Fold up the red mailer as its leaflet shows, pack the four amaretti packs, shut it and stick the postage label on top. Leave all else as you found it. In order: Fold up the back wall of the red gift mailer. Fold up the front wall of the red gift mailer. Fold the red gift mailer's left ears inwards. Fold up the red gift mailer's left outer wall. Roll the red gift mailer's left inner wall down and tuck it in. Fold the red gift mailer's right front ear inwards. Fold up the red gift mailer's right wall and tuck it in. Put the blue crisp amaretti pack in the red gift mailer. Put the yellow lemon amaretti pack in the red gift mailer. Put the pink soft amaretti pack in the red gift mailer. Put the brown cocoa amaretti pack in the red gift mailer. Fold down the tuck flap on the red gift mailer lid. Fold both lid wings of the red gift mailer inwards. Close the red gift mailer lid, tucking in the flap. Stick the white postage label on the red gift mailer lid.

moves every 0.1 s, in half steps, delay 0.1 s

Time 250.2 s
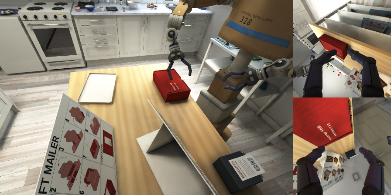C544 R557614420530577443593463498093t500445646i500554647e563537506 L621614407437569534519557420027t500522647i500479647e690541336

hold
hold
hold
hold
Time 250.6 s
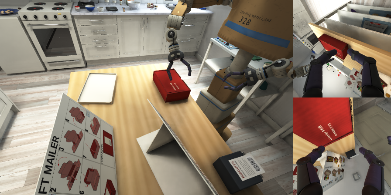C544 R557614420529577443593463498093t500445646i500554647e563537506 L621614407437570534519557420027t500522647i500479647e691541336

hold
R502496502
Re499502496 L502496502e498500498
R503494504
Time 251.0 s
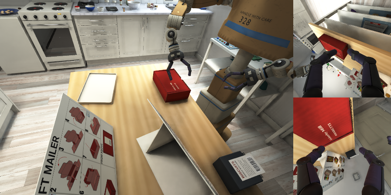C544 R556614420530577443593463498093t500445646i500554647e563537506 L621614407437570534519557420027t500522647i500479647e691541336

Re498510500 Le495502497
Re498516500 Le493504497
Re496518503 Le493506495
Re496516503 Le493504497
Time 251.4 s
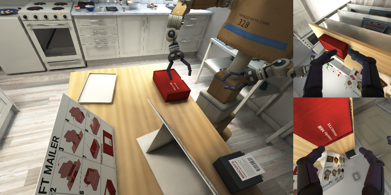C544 R557614420529577443593463498093t500445646i500554647e562539508 L621614407437570534519557420027t500522647i500479647e690542336

Re498518500 Le493504497
R502496502e498516500 Le492502499
Re498516498 Le492502499
Re500514498 Le494500499
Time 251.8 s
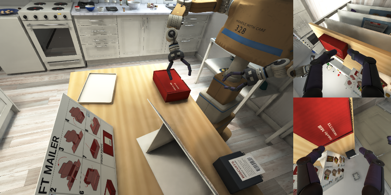C544 R556614420529577443593463498093t500445646i500554647e561542509 L621613406437569534519557420027t500522647i500479647e690543335

R502498502e499512496 Le494500501
Re499508494 L503500504
hold
hold
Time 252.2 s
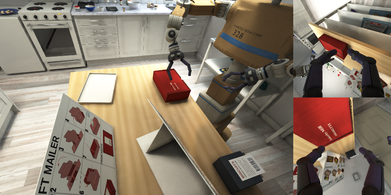C544 R556614420529577443593463498093t500445646i500554647e560545510 L621614407437570534519557420027t500522647i500479647e689544335

L500498502
hold
hold
R495498519499498504500t500503500i500497500 L473502470504486501500t500502500i500498500
R487498534497496508500t500506500i500495500 L444504435510470502500t500505500i500495500
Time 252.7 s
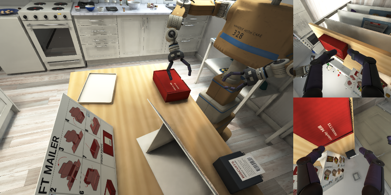C544 R556614420530577443593463498093t500445646i500554647e560545510 L621614407437570534519557420027t500522647i500479647e689544335

R484496541495496509500t500505500i500495500 L434506425513466504500
R484498543495494509500i500495500 L434506423515466506500e510512499
R484498541497494508500t500501500i500495500 L438506424515466506500
R484498541497494508500t500501500i500495500 L444506419515466508500
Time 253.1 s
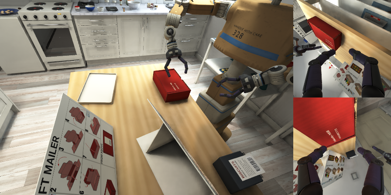C544 R553614428526577442595469502082t500450646i500549646e559544518 L607615391429565525535564432036t500527647i500474647e692546334

R486498541497494508500t500503500i500495500 L461506415518466510500
R485496539497496508500t500504500i500495500 L481504412518468512500
R483496539497496508500i500495500 L502506407518468512500
R485496539495494509500t500503500i500495500 L519506406518470512500
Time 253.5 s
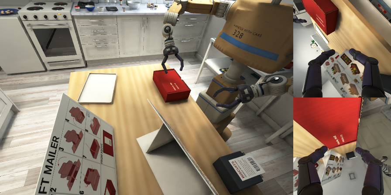C544 R549614436523577441597475506074t500453646i500543646e559543526 L598617372420558515545575451037t500527647i500474647e697551334

R484498541495494509500t500503500i500495500 L535506406518472513500e561510499
R484498541497496508500t500505500i500495500 L545504410518474513500
R484498541497496508500t500505500i500495500 L554502413516478514500
R485498539497494508500t500505500i500495500 L564504416516480512500
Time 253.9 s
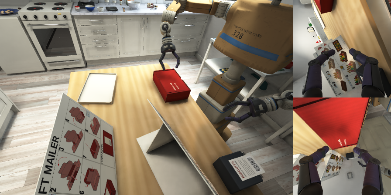C544 R545614445520577439598482510064t500457646i500538646e559543534 L604618351413549504546584472037t500527647i500474647e711553333

R485498539497494508500t500505500i500495500 L569504419516482512500
R484498541497494508500t500505500i500495500 L571504419516482512500
R483498539497496508500t500505500i500495500 L569506421516484512500
R482498539497496508500t500505500i500495500 L567508419516484514500
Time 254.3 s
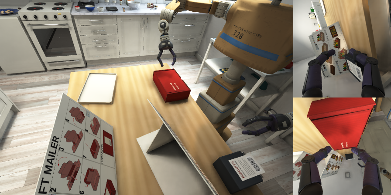C544 R541614453518577438598489515052t500464646i500532647e561543541 L618619333409542498542590489037t500527647i500474647e726554336

R482498539497494508500t500505500i500495500 L563512420516484514500
R484498541497494508500t500505500i500495500 L557522419514486514500e490516499
R484498541498496510500t500505500i500495500 L522542432512490510500
R485498537499496508500t500505500i500495500 L489556451507494507500
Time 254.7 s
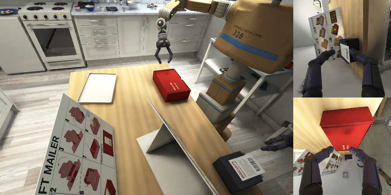C544 R537614461515576437598496519040t500470646i500526647e562542547 L632623314406533492533594505037t500527647i500474647e729555338

R489498524499498504500t500505500i500495500 L482542476
Rt500505500i500495500 L492514497500496502500
Rt500505500i500495500
Rt500505500i500495500
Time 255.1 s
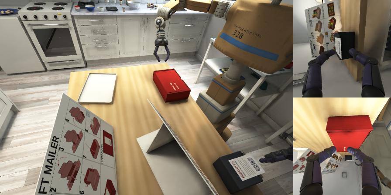C544 R534614466513576437598500520028t500476646i500521647e563542550 L630631307405531491530595509037t500527647i500474647e720564337

Rt500504500i500495500 L500496502
Rt500504500i500495500
Rt500504500i500495500
Rt500504500i500495500 L500496502
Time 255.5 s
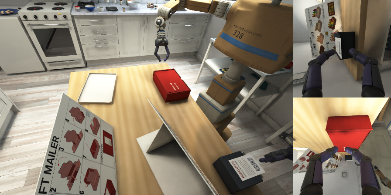C544 R534614466513576437598500520016t500482646i500515647e563542550 L630631308405530490530595509037t500527647i500474647e720564337

R502498500t500505500i500495500
Rt500505500i500495500
R500498502t500505500i500495500
Rt500505500i500495500
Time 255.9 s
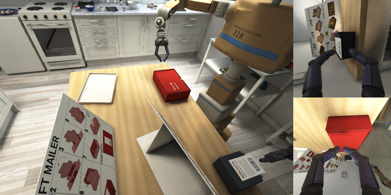C544 R534614465513576437598500520005t500488646i500509647e563542550 L630631308405530490530595509037t500527647i500474647e720564337

Rt500505500 L494498499t500494500i500505500
Rt500505500 L481502493
Rt500504498i500492497 L470506490t500494499i500505500
Ri500492497 L466506491t500494500i500505500
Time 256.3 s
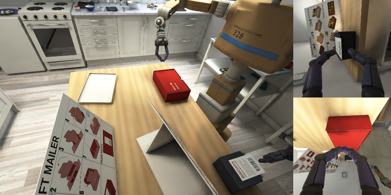C544 R534614466513576437598500520000t500493647i500506647e563542550 L628631307405530490529595509029t500522647i500477647e718565337

R502498502t500503498i500493497 L466502491t500494500i500505500
L468500491t500495500i500505500
Ri500494497 L475498494t500494500i500505500
Lt500494500i500505500
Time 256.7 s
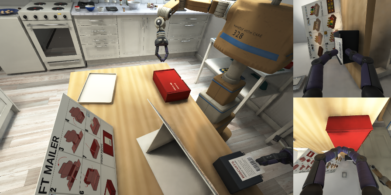C544 R534614466513576437598500520000t500492646i500505647e563542550 L620633304405530490530595509017t500516646i500482647e712568337

Lt500494500i500505500
Ri500495498 Lt500494500i500505500
Lt500495500i500505500
Rt500503499 Li500505500
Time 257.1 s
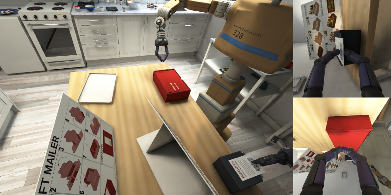C544 R534614466513576437598500520000t500492646i500505647e563542550 L619633304405530490530595509004t500508646i500488647e711569337

Li500506500
Lt500496498i500505498
Rt500503498 Lt500492496i500510495
Lt500488494i500515492
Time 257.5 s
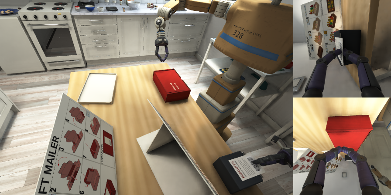C544 R534614466513576437598500520000t500492646i500505647e563542550 L619633304405530490530595509000t500506647i500491647e711569337

Li500515492
Ri500496498 Lt500489495i500516492
L502488502
L505472503
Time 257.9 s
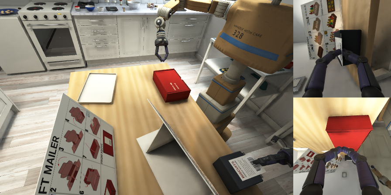C544 R534614466513576437598500520000t500492646i500505647e563542550 L619633304405530490529595509000t500504646i500492646e711569337

L507458503
Rt500502499i500496498 L508454503
L505452503e515464494
L505454503
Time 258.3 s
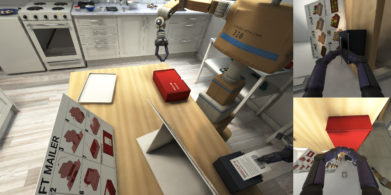C544 R534614466513576437598500520000t500492646i500505647e563542550 L619626304405530490530595509000t500504646i500492646e716563336

L505444509
L507422523
L497424547500502498500
L477448576
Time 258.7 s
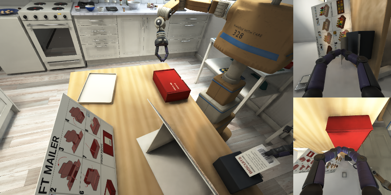C544 R534614465513576437598500520000t500492646i500505647e563542550 L620614306405530489530595509000t500504646i500492646e723554336

L457476591502500498500
L448488597502500498500
L448496597501502496500e454504489
L449498594
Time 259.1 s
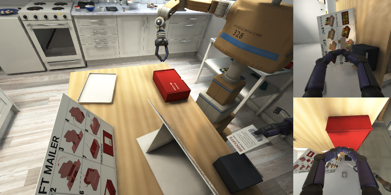C544 R534614466513576437598500520000t500492646i500505647e563542550 L612607324406532490532594510000t500504646i500492646e725552336

L449500594502500498500
Ri500497498 L449502594502500498500
L448500597500500498500
L449500594500500498500e415516500
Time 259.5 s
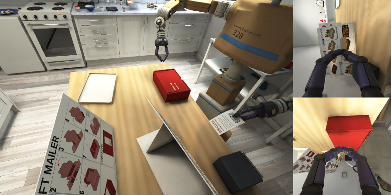C544 R534614466513576437598500520000t500492646i500505646e563542550 L601608344407535490534594510000t500503646i500492646e712554334

L451500594502500498500
L449498594502500498500
L450498596501500496500
L451496596e403518528
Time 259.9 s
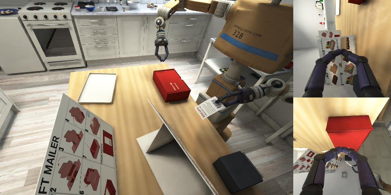C544 R534614466513576437598500520000t500492645i500505646e563542550 L589608364407536490535593511000t500503646i500492646e694559335

Rt500502499 L453496594500500498500e404516536
L451494594500500498500e405516544
L453494594502500498500e414514549
L455494594501500496500e421518554
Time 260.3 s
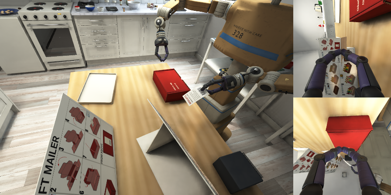C544 R534614466513576437598500520000t500492645i500505646e563542550 L578608385408538490537592511000t500503646i500492646e673563343

L453492594e428526561
L455492594502500498500e437534568
L455494594502500498500e442536575
L455494596501500496500e445536583
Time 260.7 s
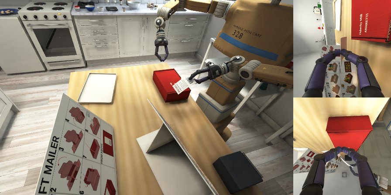C544 R534614466513576437598500520000t500492645i500505646e563542550 L567607406409540491539591512000t500503646i500492646e657568356

L455496596e450530588
L455500596e453522594
L459510593500500498500e457512595
L467524592e464506598
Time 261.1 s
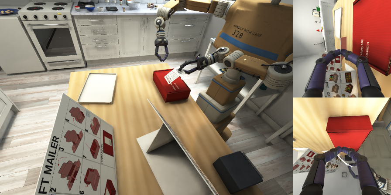C544 R534614466513576437598500520000t500492645i500505646e563542550 L556607426410542491541590512000t500503646i500492646e646574375

L480522570
L493510533
hold
hold
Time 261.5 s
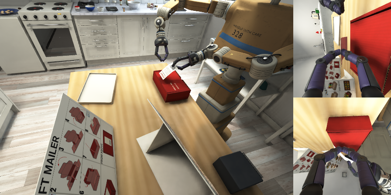C544 R534614466513576437598500520000t500492645i500505646e563542550 L550611441410543490542590512000t500503646i500492646e641575391

hold
hold
hold
L504498499
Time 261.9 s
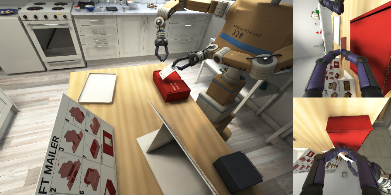C544 R534614466513576437598500520000t500492645i500505646e563542550 L551611441410543491542590512000t500503646i500492646e641575390

hold
L504498497
hold
L504498499
R503498495
R501500480 L506504501502500500500
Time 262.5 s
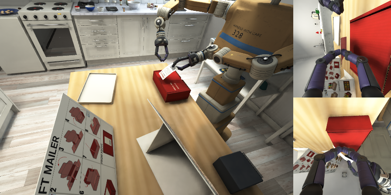C544 R534614466513576437598500520000t500492645i500505646e563542550 L551612441410543491542590512000t500503646i500492646e641575390

R501504464 L510512501
R500508456 L510516501
R501508453500498502500 L510516501500500498500
R502508455 L510514502
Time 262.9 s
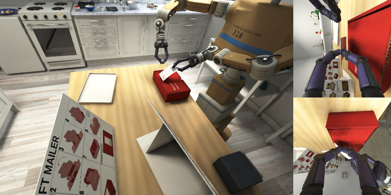C544 R533615459513576437598500520000t500492645i500505646e561543544 L552614441410543491542590513000t500503646i500492646e641575390

R504510457 L510514502
R506510457 L510514502502500498500
R510512456500500500500 L510514502501500496500
R512514458 L510514502501500496500
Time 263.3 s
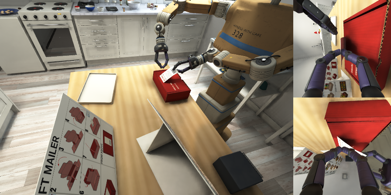C544 R533618450514576437598500521000t500492645i500505646e560545535 L553618442411545491544589513000t500503646i500492646e642577391

R514514459 L512516502501500496500
R517516461 L512514502501500496500
R515518465e499508464 L510512501501500496500
R511520478e500510474 L508506501
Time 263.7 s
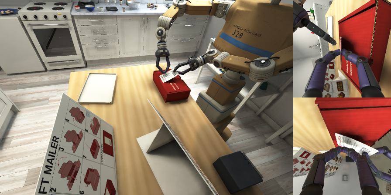C544 R536622441514576437598500521000t500492645i500505646e559548528 L555622442413548491547587514000t500503646i500492646e643579391

R507520493
R506522501
R504522501
R504524499
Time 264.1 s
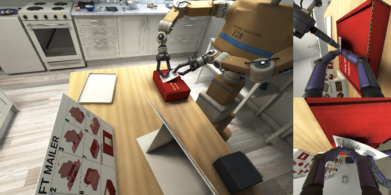C544 R537628438514576437598500521000t500492645i500505646e559550525 L556623442413549492548587514000t500503646i500492646e643580391

R506522499
R507518503t500506498i500490496
R507518503t500511495i500481491
Rt500514494i500478489
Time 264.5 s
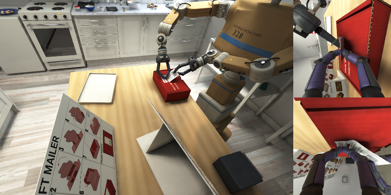C544 R537630438513576436598501521000t500493644i500506646e559552524 L556623442413549491548587514000t500504646i500492646e643580392

hold
hold
Ri500478489
hold
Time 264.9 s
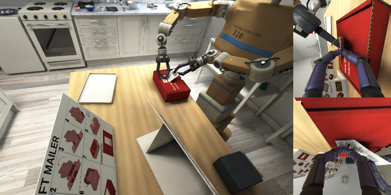C544 R537630438513575436598501521000t500494644i500505645e559552524 L556623442413549492548587514000t500504646i500492646e643580392

hold
Rt500514494 Lt500495498i500509496
Ri500477488 Lt500501500i500501500
Lt500502500i500498500
Lt500504500i500496500
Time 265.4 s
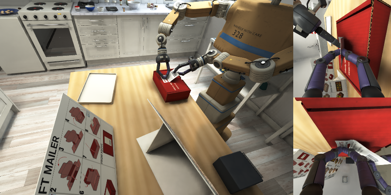C544 R537630438513575436598501521000t500494644i500505646e559552524 L556623442413549492548587514000t500505646i500491647e643580392

L502498500t500513500i500489500
Lt500515500i500492500
Lt500514500
Lt500509499
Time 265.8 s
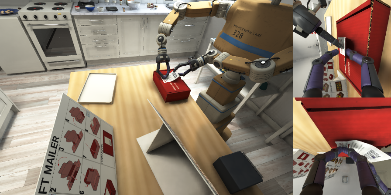C544 R537630438513575436598501521000t500494644i500505646e559552524 L556623442413549492548587514019t500518646i500483647e643580392

hold
Lt500501500
Lt500499500
Lt500497500
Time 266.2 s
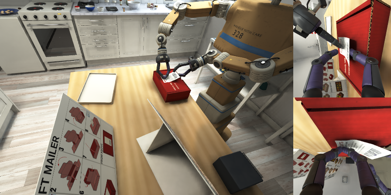C544 R537630438513575436598501521000t500494644i500505646e559552524 L556623442413549492548587514025t500524645i500482647e643580392

Lt500497500
Lt500497501
L504498499t500497501
L506496501
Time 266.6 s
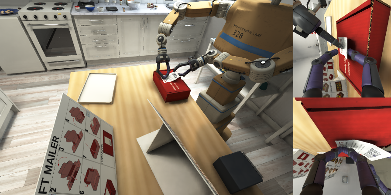C544 R537630438513575436598501521000t500494644i500505646e559552524 L556623442413549492548587514022t500521646i500482647e643580392

L508496501t500498500
L510496501
L510496502t500498499
L513496504t500497499
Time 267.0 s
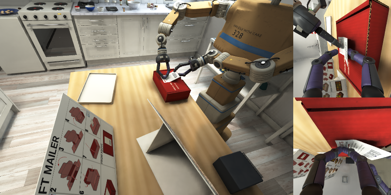C544 R537630438513575436598501521000t500494644i500505646e559552524 L557623443413549492548587514021t500520647i500482647e643580391

Ri500477488 L515494504
L517494504
L517494506t500496498
L517494506
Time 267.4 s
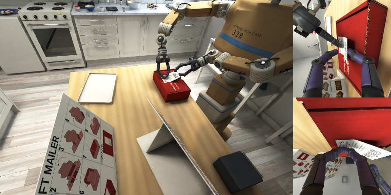C544 R537630438513575436598501521000t500495644i500505646e559552524 L558623443413549491547587514021t500520647i500482647e643580391

L517494506
L517494506t500495497
L519494507
L528492510
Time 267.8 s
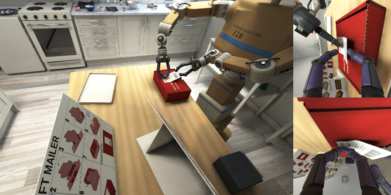C544 R537630438514575436598500522000t500495644i500505646e559552525 L559623443413549491547587514021t500519647i500482647e643580390

L532490511
L532490511
L526492510
L515494504
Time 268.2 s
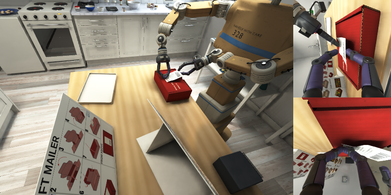C544 R537630437514575436598501522000t500495645i500505646e559552524 L565622445413549492547587514017t500516645i500482647e644580390

L504498499
Lt500501500
L502498500
Lt500502501
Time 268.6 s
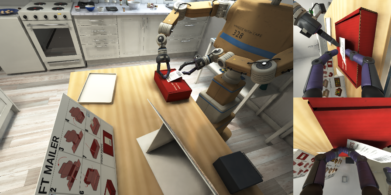C544 R537630437514575436598501522000t500495645i500505646e559552524 L565622445413549492548587514017t500516644i500482647e644580389

Lt500502501
R505514503 Lt500502501
R505500503
R505486503 Lt500501501
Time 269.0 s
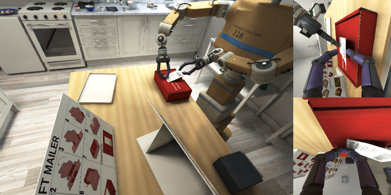C544 R537630438514576436598501522000t500495645i500505646e559552524 L565622445413549492548587514019t500518645i500482647e644580390

R503472504 Lt500501501
R506464501 L504496499
R512474502 L500496498
R515484504 L493498497
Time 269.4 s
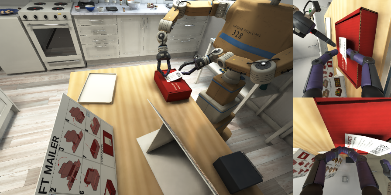C544 R537625438513576437598500521000t500494645i500505646e559549526 L565622445413549492548587514020t500519646i500482647e644580389

R515490504 L491500495
R517490504 L491500495e498496502
R517490504500502500500 L491498495e498496502
R517490504t500510495i500483491 L492498497e498498502
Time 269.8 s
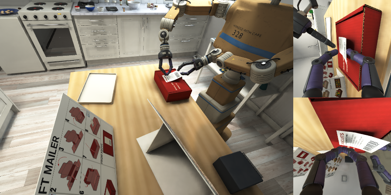C544 R540623439513576437598500521000t500494645i500505646e559548528 L562622444413549492548587514020t500519646i500482647e644580390

R516490502t500503499i500493497 L491500495
R514490502t500501499i500496498 L491498495
Rt500501499
Ri500496498 Lt500499500
